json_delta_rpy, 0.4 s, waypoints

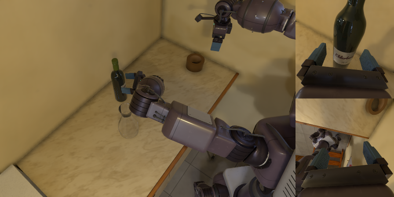R 607 185 397, 0 0 -100, 93 -36 0, 94. L 632 626 140, 27 96 -8, 96 -27 0, 94. Camera -176 596 1063, 60 -7 -80, -13 -99 -1

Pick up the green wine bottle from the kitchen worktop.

{"right": {"position": {"x": 0.1, "y": -0.2, "z": 0.0}}, "left": {"position": {"x": 12.8, "y": 47.5, "z": 0.7}, "rotation": {"roll": 0.0, "pitch": 0.0, "yaw": -0.1}}}
